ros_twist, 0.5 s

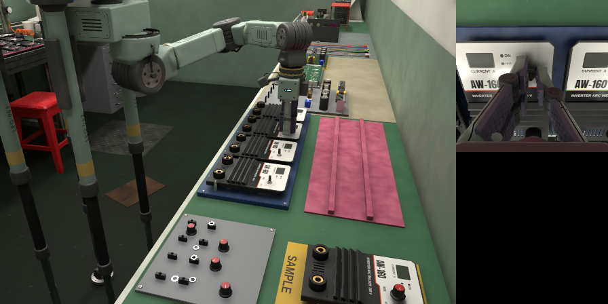R 638 44 854, 0 0 -100, -2 -100 0, 9. Base. Camera 735 -927 1264, -24 86 -45, 96 26 0

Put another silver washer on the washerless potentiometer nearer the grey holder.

twist: {linear: {x: 0.000, y: 0.000, z: -0.004}, angular: {x: 0.00, y: 0.00, z: 0.00}}
gripper: {position: 0.019}
cmd_vel: {linear: {x: 0.000, y: 0.000}, angular: {z: 0.000}}
